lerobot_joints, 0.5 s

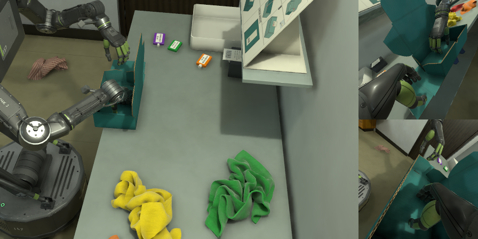R joints 59 30 -69 86 87 -62 -42, 479 -41 817, 1 0 -100, 6 100 0, 61, tips 14 7 124, 22 83 125, 4 83 125, -13 86 121, -27 88 109. L joints 7 32 -2 121 54 -76 -4, 427 197 857, 5 -24 -97, -85 50 -17, 44, tips 15 -17 124, 21 -74 126, 4 -77 125, -13 -76 122, -28 -78 109. Torso joints 394. Base. Camera 746 -1184 2028, -2 68 -74, 100 7 4
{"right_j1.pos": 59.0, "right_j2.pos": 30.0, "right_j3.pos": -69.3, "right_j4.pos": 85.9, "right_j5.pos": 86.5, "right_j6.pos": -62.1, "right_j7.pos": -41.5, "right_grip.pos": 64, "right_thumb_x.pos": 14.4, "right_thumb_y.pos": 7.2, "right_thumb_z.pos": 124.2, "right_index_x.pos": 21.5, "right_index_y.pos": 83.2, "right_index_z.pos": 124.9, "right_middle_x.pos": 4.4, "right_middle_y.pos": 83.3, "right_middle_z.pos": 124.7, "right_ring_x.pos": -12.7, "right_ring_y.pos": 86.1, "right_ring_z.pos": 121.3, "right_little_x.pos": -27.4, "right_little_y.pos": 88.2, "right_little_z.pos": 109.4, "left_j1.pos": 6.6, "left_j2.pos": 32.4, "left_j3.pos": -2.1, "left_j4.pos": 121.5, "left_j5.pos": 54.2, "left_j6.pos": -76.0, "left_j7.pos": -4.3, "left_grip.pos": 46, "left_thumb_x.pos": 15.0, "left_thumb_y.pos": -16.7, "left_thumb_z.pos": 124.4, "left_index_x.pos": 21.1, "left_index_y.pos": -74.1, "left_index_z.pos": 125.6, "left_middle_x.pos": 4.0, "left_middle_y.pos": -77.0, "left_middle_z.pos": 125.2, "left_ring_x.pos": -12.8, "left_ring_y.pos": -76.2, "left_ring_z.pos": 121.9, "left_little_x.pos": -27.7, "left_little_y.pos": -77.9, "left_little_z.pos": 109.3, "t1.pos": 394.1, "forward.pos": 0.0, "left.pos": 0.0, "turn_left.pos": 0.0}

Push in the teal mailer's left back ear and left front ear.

{"right_j1.pos": 58.4, "right_j2.pos": 29.8, "right_j3.pos": -70.1, "right_j4.pos": 85.0, "right_j5.pos": 85.7, "right_j6.pos": -61.9, "right_j7.pos": -41.7, "right_grip.pos": 67, "right_thumb_x.pos": 15.2, "right_thumb_y.pos": 8.4, "right_thumb_z.pos": 125.0, "right_index_x.pos": 20.7, "right_index_y.pos": 88.1, "right_index_z.pos": 125.3, "right_middle_x.pos": 3.3, "right_middle_y.pos": 87.9, "right_middle_z.pos": 126.0, "right_ring_x.pos": -12.6, "right_ring_y.pos": 86.1, "right_ring_z.pos": 121.3, "right_little_x.pos": -28.0, "right_little_y.pos": 87.4, "right_little_z.pos": 109.6, "left_j1.pos": 15.9, "left_j2.pos": 23.9, "left_j3.pos": -15.3, "left_j4.pos": 124.6, "left_j5.pos": 19.1, "left_j6.pos": -93.9, "left_j7.pos": 23.3, "left_grip.pos": 44, "left_thumb_x.pos": 15.1, "left_thumb_y.pos": -18.2, "left_thumb_z.pos": 124.1, "left_index_x.pos": 21.1, "left_index_y.pos": -75.1, "left_index_z.pos": 125.0, "left_middle_x.pos": 4.0, "left_middle_y.pos": -75.2, "left_middle_z.pos": 124.9, "left_ring_x.pos": -12.8, "left_ring_y.pos": -75.8, "left_ring_z.pos": 121.9, "left_little_x.pos": -27.7, "left_little_y.pos": -77.7, "left_little_z.pos": 109.3, "t1.pos": 393.1, "forward.pos": 0.1, "left.pos": 0.0, "turn_left.pos": 0.0}
